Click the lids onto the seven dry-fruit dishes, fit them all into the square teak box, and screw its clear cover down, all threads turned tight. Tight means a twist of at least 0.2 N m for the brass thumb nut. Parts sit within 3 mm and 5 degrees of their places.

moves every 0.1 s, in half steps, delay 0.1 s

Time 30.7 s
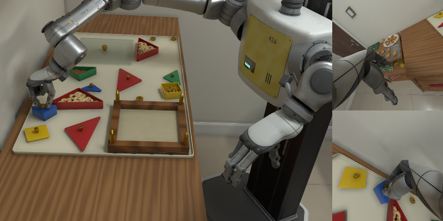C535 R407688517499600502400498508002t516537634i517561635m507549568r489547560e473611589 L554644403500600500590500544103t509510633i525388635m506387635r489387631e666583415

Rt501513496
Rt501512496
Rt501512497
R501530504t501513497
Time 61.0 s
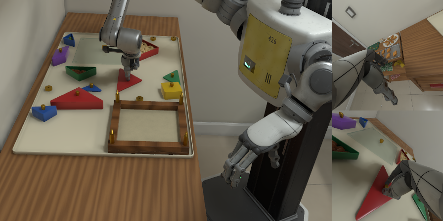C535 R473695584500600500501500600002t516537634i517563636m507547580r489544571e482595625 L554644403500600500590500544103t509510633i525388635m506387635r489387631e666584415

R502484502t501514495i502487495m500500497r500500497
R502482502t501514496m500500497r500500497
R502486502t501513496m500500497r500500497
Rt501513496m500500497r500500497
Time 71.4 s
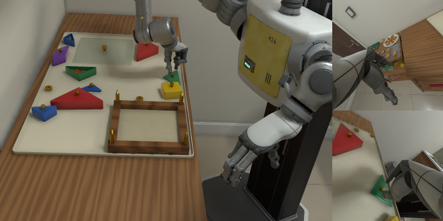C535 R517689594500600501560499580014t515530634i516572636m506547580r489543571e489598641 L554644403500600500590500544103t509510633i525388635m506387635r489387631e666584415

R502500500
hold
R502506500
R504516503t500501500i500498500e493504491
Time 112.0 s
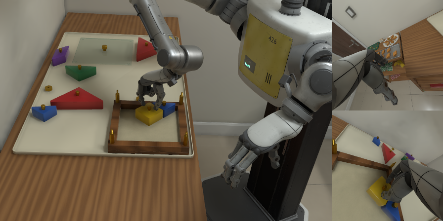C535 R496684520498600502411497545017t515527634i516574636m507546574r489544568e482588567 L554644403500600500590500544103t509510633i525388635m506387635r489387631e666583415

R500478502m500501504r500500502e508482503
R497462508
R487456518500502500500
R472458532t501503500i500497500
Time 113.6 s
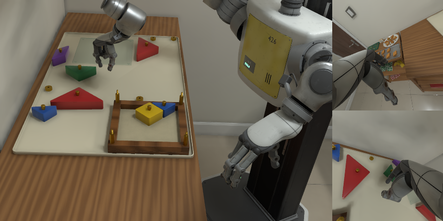C535 R451672562500600501416499554013t515530634i517571635m507547580r489543572e487582624 L554644403500600500590500544103t509510633i525388635m506387635r489387631e666584415

R432506566500504502500
R437510563500504500500
R440512559500504502500
R447518554498504502500e502512512
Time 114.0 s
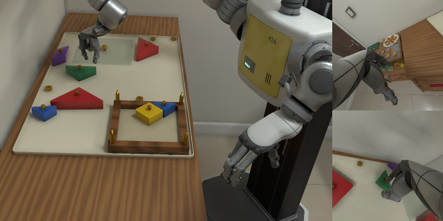C535 R436673577501600501418500557013t515530634i517571635m507547580r489543572e489586634 L554644403500600500590500544103t509510633i525388635m506387635r489387631e666584415

R454526547498504502500
R464532535
R480534521
R493526507
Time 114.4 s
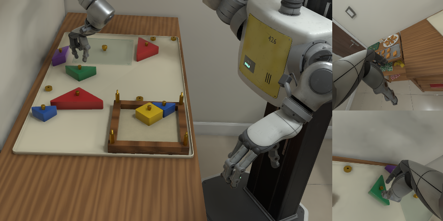C535 R425679587500600500420500559013t515530634i517571635m507547580r489543572e490590637 L554644403500600500590500544103t509510633i525388635m506387635r489387631e666584415

R500512502
R502502500500502500500
hold
hold
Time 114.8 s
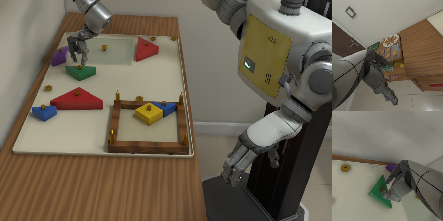C535 R424683588500600500420500560013t515530634i517571635m507547580r489543572e489591637 L554644403500600500590500544103t509510633i525388635m506387635r489387631e666584415

hold
hold
R502496500
R502496498
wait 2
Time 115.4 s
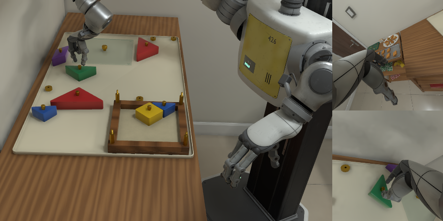C535 R424683588500600500420500560013t515530634i517571635m507547580r489543572e489591637 L554644403500600500590500544103t509510633i525388635m506387635r489387631e666584415

hold
R504510503
R504520503t500502500i499498500
R504524503t501505500i500495500
R502520500
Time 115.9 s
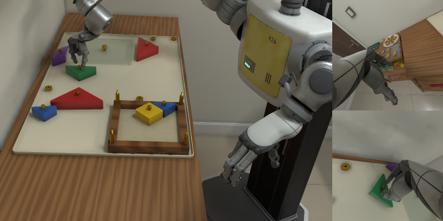C535 R424685588500600500420500560013t515530634i516571636m507547580r489543572e488592636 L554644403500600500590500544103t509510633i525388635m506387635r489387631e666584415

R502510500t501505500i501494500
Rt501504500i501495500
Rt501504500i501495500
Rt500502500i500494500
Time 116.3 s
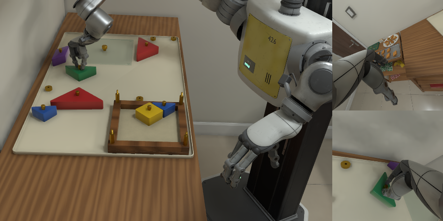C535 R425688588500600500420500560004t516536634i517565636m507547580r489543572e487593636 L554644403500600500590500544103t509510633i525388635m506387635r489387631e666584415

Rt500502499i500497499r500500499
Rt501507498i501492497m500500498r500500498
Rt501513496i502489495m500500496r500500497
Rt501513496i502488496r500500497
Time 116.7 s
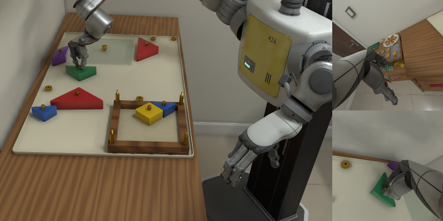C535 R425688588500600500420500560002t516536634i517562635m507547579r489544570e487593636 L554644403500600500590500544103t509510633i525388635m506387635r489387631e666584415

R502494500t501514496i502488496m500500497r500500497
R502488500t501513496m500500497r500500497
R502482500t501513496m500500497r500500497
R502480502t501513496m500500497r500500497
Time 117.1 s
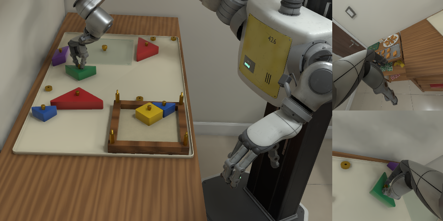C535 R425687588500600500420500560001t516537634i517562635m507547575r489544567e488593636 L554644403500600500590500544103t509510633i525388635m506387635r489387631e666584415

R502484500t501513496m500500497r500501497
R502492500t501513496m500500497r500501497
Rt501513496m500500497r500501497
Rt501513496m500500497
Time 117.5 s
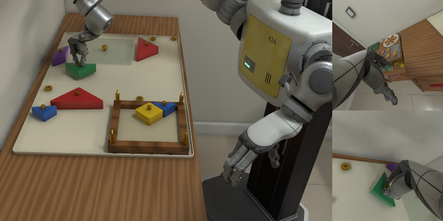C535 R425684588500600500420500560001t516537634i517562635m507548571r489545563e488592637 L554644403500600500590500544103t509510633i525388635m506387635r489387631e666584415

Rt501513496m500501497r500501498
Rt501513496
R502492500t501513496r500502499
R502476500t501513496
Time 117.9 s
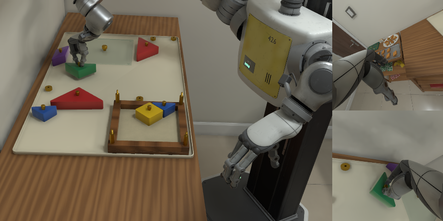C535 R425684588500600500420500560002t516537634i517562635m507549568r489546561e488592637 L554644403500600500590500544103t509510633i525388635m506387635r489387631e666584415

R504458499500502500500t501513496
R509444493500508500500t501513496
R512436486500514500500t501513496
R520440477500524500500t501513496
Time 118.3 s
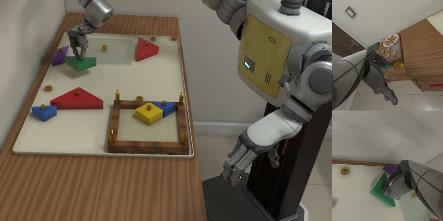C535 R426675587500600500423500563002t516537634i517562635m507549568r489547560e490589638 L554644403500600500590500544103t509510633i525388635m506387635r489387631e666584415

R525450470500532500500t500513496e488476460
R530466466502536500500t500513496e484480451
R530476466502536498500t500513496e482488450
R530484466500536498500t500513496e480494448
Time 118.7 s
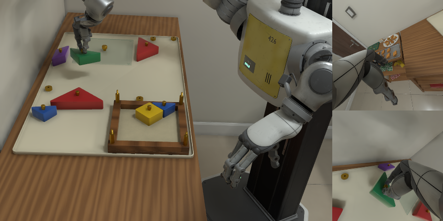C535 R431666580500600500440500580002t516537634i517562635m507549568r489547560e489585631 L554644403500600500590500544103t509510633i525388635m506387635r489387631e666583415

R530492466500538498500t500513496
R532496467500538500500t500513496
R532498465500538500500t500513496
R530498466500538498500t500513496
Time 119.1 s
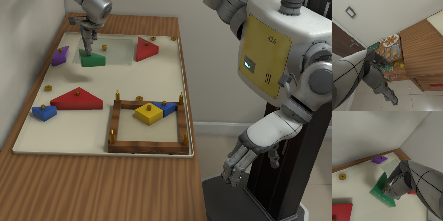C535 R437664573500600499465500594002t516537634i517562635m507549568r489547560e485584621 L554644403500600500590500544103t509510633i525388635m506387635r489387631e666584415

R530500466500536498500t500513496
R530500466500536498500t500513496
R530498466498536498500t500513496
R530498468498536498500t500513496e491502458
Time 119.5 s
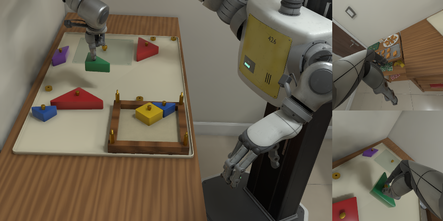C535 R444664565501600500492500600002t516537634i517562635m507549568r489547560e482585612 L554644403500600500590500544103t509510633i525388635m506387635r489387631e666583415

R531498469500538498500t500513496e496490453
R532496467500538500500t500513496e495496457
R530496466500536500500t500513496e494506465
R530500468500536498500t500513496e493512470
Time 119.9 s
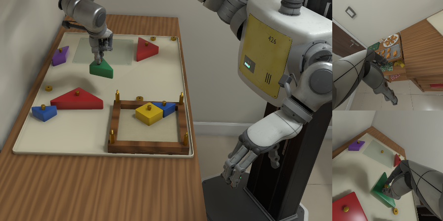C535 R450664557501600499521500598002t516537634i517562635m507549568r489547560e480584603 L554644403500600500590500544103t509510633i525388635m506387635r489387631e666583415

R530500468498538498500t500513496
R530498468498536498500t500513496
R530498468498536500500t500513496
R531498469500538500500t500513496
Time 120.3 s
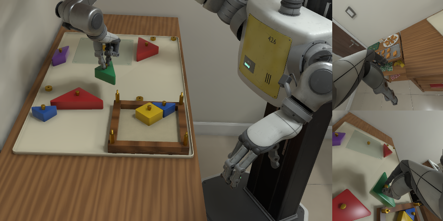C535 R457664549501600499547500588002t516537634i517562635m507549568r489547560e479587598 L554644403500600500590500544103t509510633i525388635m506387635r489387631e666584415

R531498469500538498500t500513496
R530498468498536498500t500513496
R530498468498536498500t500513496
R530498466498536498500t500513496
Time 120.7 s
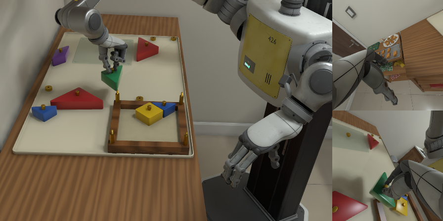C535 R463664542501600499570500571002t516537634i517562635m507549568r489547560e478589595 L554644403500600500590500544103t509510633i525388635m506387635r489387631e666583415

R530500468498536500500t500513496
R530500468498538500500t500513496e499502494
R531498469498538498500t500513496
R531498469498536498500t500513496
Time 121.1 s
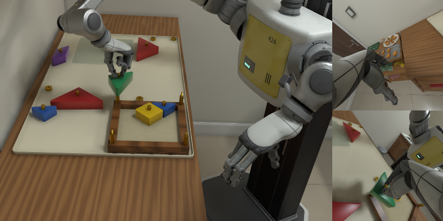C535 R469664534502600499587499549002t516537634i517562635m507549568r489547560e477590594 L554644403500600500590500544103t509510633i525388635m506387635r489387631e666583415

R530500468498536498500t500513496
R527500470498534498500t500513496e495514503
R524508476498530500500t500513496e493520505
R519524483498524500500t500513496e493520503
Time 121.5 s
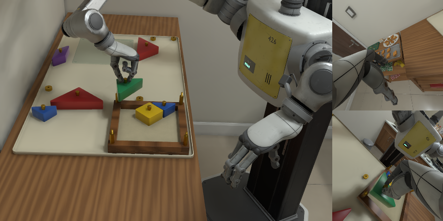C535 R476665527502600499597498524002t516537634i517562635m507549568r489547560e477591594 L554644403500600500590500544103t509510633i525388635m506387635r489387631e666583415

R514536488498516500500t500513496
R507536495498508500500t500513496
R504528501t500513496
R502514502t500513496
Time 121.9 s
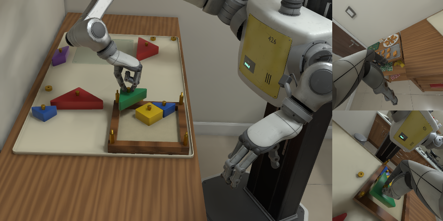C535 R478672524502600498599498514002t516537634i517562635m507549568r489547560e476595594 L554644403500600500590500544103t509510633i525388635m506387635r489387631e666583415

Rt500513496
Rt500513496
Rt499512496
Rt499512496
Rt499513496
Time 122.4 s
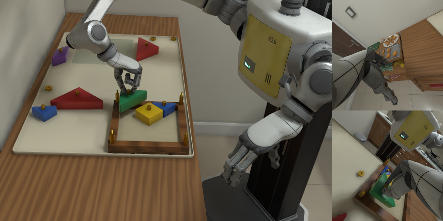C535 R478673524502600498599498514002t516537634i517562635m507549568r489547560e475597594 L554644403500600500590500544103t509510633i525388635m506387635r489387631e666583415

R501498504t499513496
Rt499512496
R501498504t499512496
Rt499512496
Rt499512496
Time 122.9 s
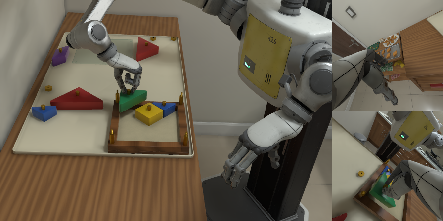C535 R478673524502600498599498514002t516537634i517562635m507549568r489547560e475597594 L554644403500600500590500544103t509510633i525388635m506387635r489387631e666583415

Rt499512496
R502504502t499512496
R502514502500502500500t499512496
R502522502t499512496
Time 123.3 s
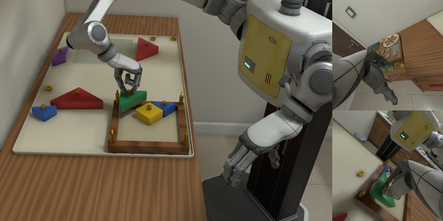C535 R478674524502600498599498514002t516537634i517562635m507549568r489547560e475597594 L554644403500600500590500544103t509510633i525388635m506387635r489387631e666583415

R501526504t499512496
R501526504t499512496
R502522502t499512496
R502514502t499512496
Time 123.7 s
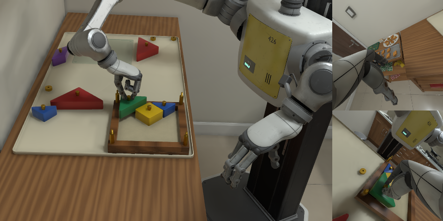C535 R478680524502600498599498513002t516537634i517562635m507549568r489547560e475600594 L554644403500600500590500544103t509510633i525388635m506387635r489387631e666583415

Rt499512496
Rt499512496
R502498502t499512496
Rt499512496
R502504502498500500500t499512496
R502512502t499512496
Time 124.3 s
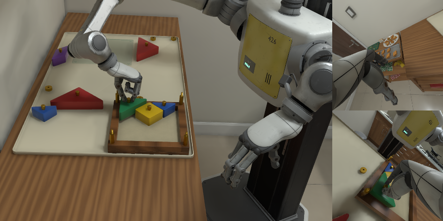C535 R478682524502600498599498513002t516537634i517562635m507549568r489547560e474601593 L554644403500600500590500544103t509510633i525388635m506387635r489387631e666583415

R502516502t499512496
R500516502498498498500t499511497i502488496
Rt500505499i501495499
R502500502500500500500t500499500i500501500
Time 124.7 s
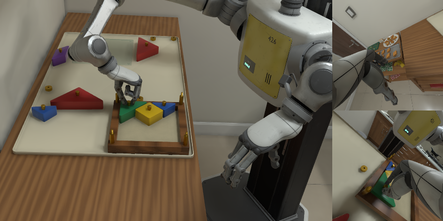C535 R478685524503600497599497514002t516537634i517562635m507549568r489547560e474604593 L554644403500600500590500544103t509510633i525388635m506387635r489387631e666583415

hold
R502498502
R502494502t500499500i500501500
Rt500498500i500502500
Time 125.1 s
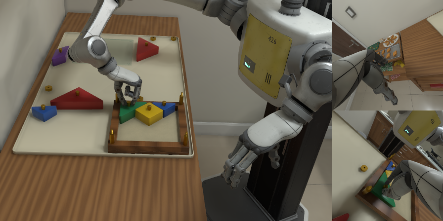C535 R478685524503600497599497514004t516535634i517563636m507549568r489547560e474604593 L554644403500600500590500544103t509510633i525388635m506387635r489387631e666583415

R499496504t499494500i499507500m500500502r500499502
R499496504t499492500i499510500m500501504r500498505
R502498502m500500505r500499506
Rm500498508r500499506
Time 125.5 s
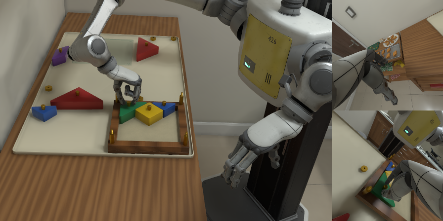C535 R478685524503600497599497514012t515530634i517570636m507549570r489546562e474603593 L554644403500600500590500544103t509510633i525388635m506387635r489387631e666583415

Rt500499500r500499505
Rm500500504r500498504
R502492502m500500502r500499503
R502476502m500500502
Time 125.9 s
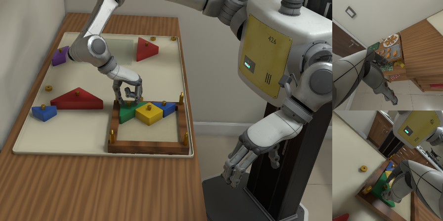C535 R478685524503600497599497514017t515527634i516574636m507547577r489544569e474603593 L554644403500600500590500544103t509510633i525388635m506387635r489387631e666583415

R497462506500498500500r500500501
R489454518500490500500m499500502
R476456533500482502500t501503500i500497500
R464466549500474502500t500504499i500495499
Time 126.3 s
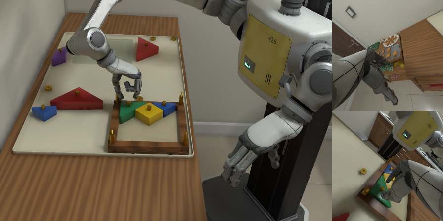C535 R477678526504600497599497517017t515527634i516574636m507547579r489544571e475600595 L554644403500600500590500544103t509510633i525388635m506387635r489387631e666583415

R454476557500466502500t500501500i500498500e505484509
R451484565500462502500t500500501e503488507
R449490565500462502500t500500501e503492509
R449494567502462502500
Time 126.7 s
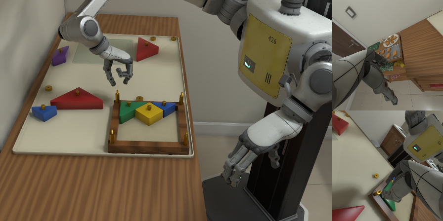C535 R468672537503600496592499540014t515529634i517572636m506547580r489544571e476596598 L554644403500600500590500544103t509510633i525388635m506387635r489387631e666583415

R449496567502462502500
R449498565502462502500
R449500565502462502500
R449500567502462502500
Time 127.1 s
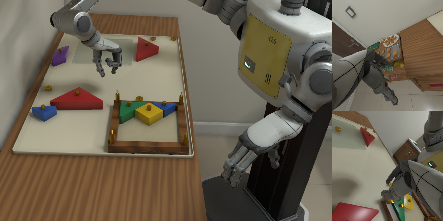C535 R456671551503600497577500564013t515530635i517572636m506547580r489544571e476595602 L554644403500600500590500544103t509510633i525388635m506387635r489387631e666583415

R451500567501460504500
R449500567501460504500e506488515
R449498565502462502500
R449498565502462502500
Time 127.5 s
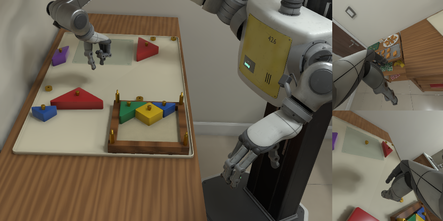C535 R445671565502600497555501583013t515530635i517572636m506547580r489544571e478593607 L554644403500600500590500544103t509510633i525388635m506387635r489387631e666583415

R449500567502462502500
R449500567501460504500
R449500567499460504500
R451500565500462502500
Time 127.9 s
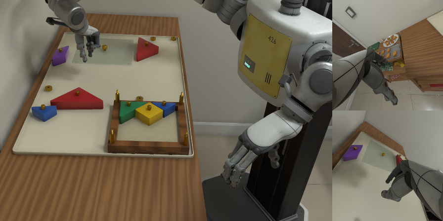C535 R433671579502600498529501596013t515530635i517572636m506547580r489544571e479592613 L554644403500600500590500544103t509510633i525388635m506387635r489387631e666583415

R451500565502462502500
R449498567501462504500
R449498567501460504500e513494531
R449500565502460502500e513496531
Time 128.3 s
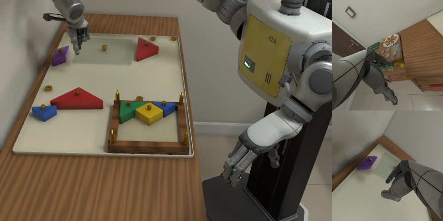C535 R422671593502600499501501600013t515530635i517572636m506547580r489544571e482591621 L554644403500600500590500544103t509510633i525388635m506387635r489387631e666583415

R449502565500462502500e511504532
R449504565500462502500
R451508567501462504500
R451512565501462504500
